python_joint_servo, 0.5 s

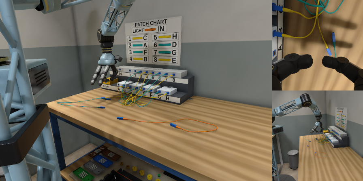R joints 64 67 61 93 -66 63 -121, 703 -318 111, -2 -1 -100, -74 67 1, 16, tips 0 -21 158, 30 124 157, 0 18 160, -30 125 157. Torso joints 596. Base. Camera -366 -271 347, 94 -19 -28, -21 -98 -4
arm.servo_j([1.111, 1.170, 1.059, 1.631, -1.150, 1.099, -2.104])
arm.gripper.move(0.016)
arm.move_thumb(0.000, -0.021, 0.158)
arm.move_index(0.030, 0.124, 0.157)
arm.move_middle(0.000, 0.018, 0.160)
arm.move_ring(-0.030, 0.125, 0.157)
torso.move(0.596)
base.move(0.000, 0.000, 0.000)

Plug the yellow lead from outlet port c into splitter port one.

arm.servo_j([1.099, 1.232, 1.053, 1.708, -1.246, 1.036, -2.373])
arm.move_index(0.030, 0.124, 0.158)
arm.move_middle(0.000, 0.018, 0.161)
arm.move_ring(-0.030, 0.124, 0.157)
